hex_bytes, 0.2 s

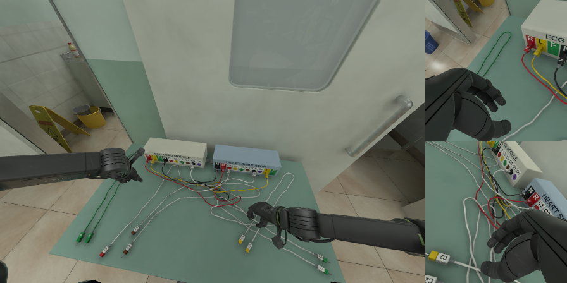R 161 599 165, -11 98 -13, -55 5 83, 19, tips 13 23 105, 19 55 105, 5 55 106, -9 33 56, -18 33 50. L -307 521 301, 30 95 1, 83 -26 -49, 19, tips 12 -23 104, 20 -55 105, 5 -55 105, -8 -34 55, -18 -32 50. Base. Camera 694, 0 71 70, 100 0 0

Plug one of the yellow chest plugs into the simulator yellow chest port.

8987F88C67E37DC6CEC31800800800800800800800800800800800800800800800800800800800800800C32800800800800800800800800800800800800800800800800800800
